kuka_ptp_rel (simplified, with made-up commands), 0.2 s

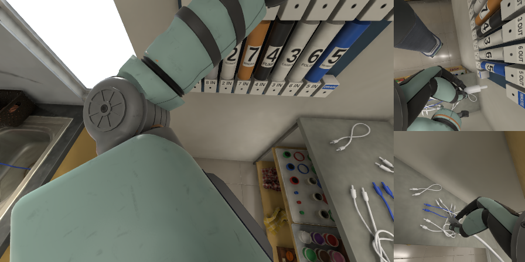R joints 116 27 -120 47 -113 112 -117, 608 -185 1215, -10 -4 -99, 36 -93 0, 2, tips 15 29 104, 14 50 105, 6 38 53. L joints 116 29 -64 67 128 -131 -77, 547 15 1402, 91 1 -40, 40 -15 90, 0, tips 12 -32 105, 18 -48 106, 3 -42 105. Torso joints 363. Base. Head 54 57. Camera 50 58 1479, 30 43 -85, 80 -59 -2

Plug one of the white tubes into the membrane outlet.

R: PTP_REL {A1 0.00, A2 -0.14, A3 -0.03, A4 -0.15, A5 0.00, A6 0.08, A7 -0.07}
R: GRIP(0.6)
L: PTP_REL {A1 -0.05, A2 0.08, A3 0.03, A4 0.05, A5 -0.03, A6 0.03, A7 -0.04}
L: GRIP(0.6)
